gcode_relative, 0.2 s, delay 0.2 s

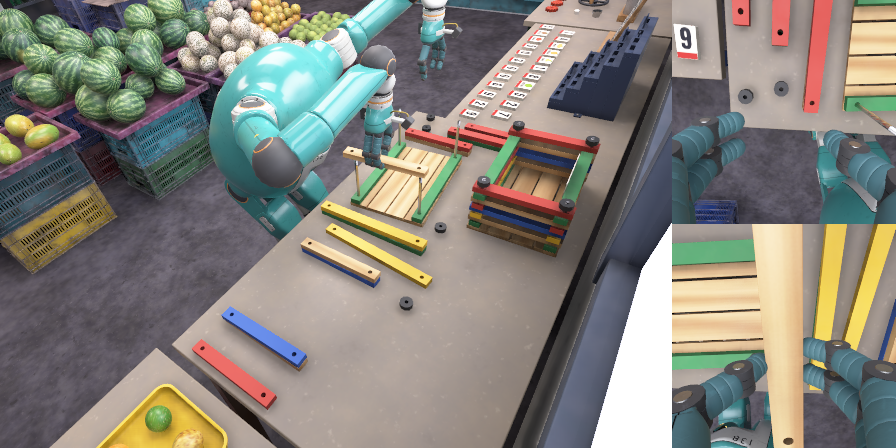R 408 -172 987, -1 0 -100, -7 -100 0, 22, tips 0 -20 145, 12 20 146, -12 20 146. L 394 254 1019, 0 0 -100, -15 -99 0, 61, tips 0 40 145, 12 -39 147, -12 -39 147. Base. Camera 745 -940 1585, -39 61 -69, 89 45 -10

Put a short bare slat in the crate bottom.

T1 G91 G1 X0.3 Y1.6 Z-5.2 A0.0 B0.0 C0.0 S7.4
T2 G91 G1 X0.0 Y0.0 Z0.0 A0.0 B0.0 C0.0 S62.0
